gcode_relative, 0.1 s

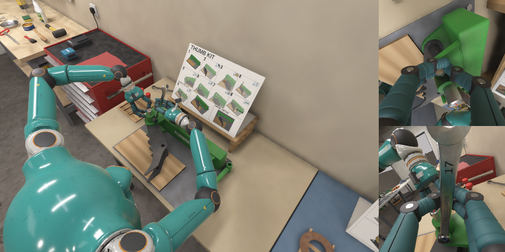R 503 213 212, -1 100 0, 93 1 -36, 0, tips 0 3 141, 12 2 146, -12 3 145. L 472 273 127, 15 -42 -89, 88 -36 32, 0, tips 0 10 144, 12 4 141, -12 -16 146. Base. Camera 60 -404 900, 48 44 -75, 68 -73 0

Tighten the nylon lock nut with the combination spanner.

T1 G91 G1 X11.8 Y-0.1 Z-9.1 A0.0 B9.1 C-0.1 S0.0
T2 G91 G1 X0.0 Y0.0 Z0.0 A0.0 B-4.2 C0.2 S0.0
